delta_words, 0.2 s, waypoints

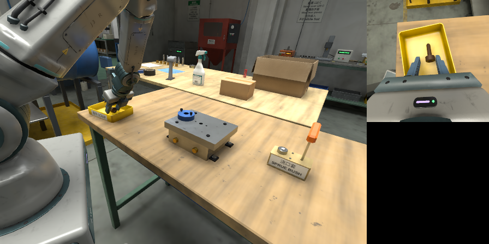R -298 315 719, -48 79 39, 63 0 78, 40. Base. Camera 342, 2 46 89, 100 -4 0

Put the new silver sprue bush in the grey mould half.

R right 0 tipaway 0 B500500500
